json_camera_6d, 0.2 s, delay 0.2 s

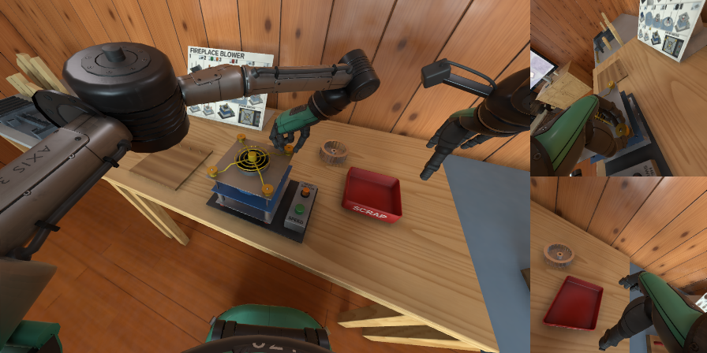R 351 -39 374, 1 66 75, 63 -59 51, 96, tips 15 -12 123, 21 106 124, 4 106 125, -13 107 122, -28 104 102. L 66 -82 483, 1 64 77, 95 24 -22, 21, tips 13 -28 124, 24 -63 125, 6 -65 125, -10 -43 56, -22 -42 51. Base. Head 4 41. Camera 480, -1 -66 -75
{"right": {"position": [0.351, -0.039, 0.374], "rotation": [-0.779, -0.467, 0.418, 0.627, -0.590, 0.509], "gripper": 0.096, "thumb": [0.015, -0.012, 0.123], "index": [0.021, 0.106, 0.124], "middle": [0.004, 0.106, 0.125], "ring": [-0.013, 0.107, 0.122], "little": [-0.028, 0.104, 0.102]}, "left": {"position": [0.066, -0.082, 0.483], "rotation": [0.324, -0.727, 0.605, 0.946, 0.240, -0.219], "gripper": 0.021, "thumb": [0.013, -0.028, 0.124], "index": [0.024, -0.063, 0.125], "middle": [0.006, -0.065, 0.125], "ring": [-0.010, -0.043, 0.056], "little": [-0.022, -0.042, 0.051]}, "base": [0.000, 0.000, 0.000], "head": [0.070, 0.717]}

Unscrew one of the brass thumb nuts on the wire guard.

{"right": {"position": [0.351, -0.039, 0.374], "rotation": [-0.779, -0.467, 0.419, 0.627, -0.589, 0.509], "gripper": 0.096, "thumb": [0.015, -0.012, 0.123], "index": [0.021, 0.106, 0.124], "middle": [0.004, 0.106, 0.125], "ring": [-0.013, 0.107, 0.122], "little": [-0.028, 0.104, 0.102]}, "left": {"position": [0.066, -0.082, 0.484], "rotation": [0.633, -0.593, 0.497, 0.774, 0.470, -0.425], "gripper": 0.030, "thumb": [0.014, -0.023, 0.124], "index": [0.024, -0.069, 0.125], "middle": [0.006, -0.070, 0.125], "ring": [-0.010, -0.042, 0.056], "little": [-0.022, -0.042, 0.052]}, "base": [0.000, 0.000, 0.000], "head": [0.070, 0.716]}
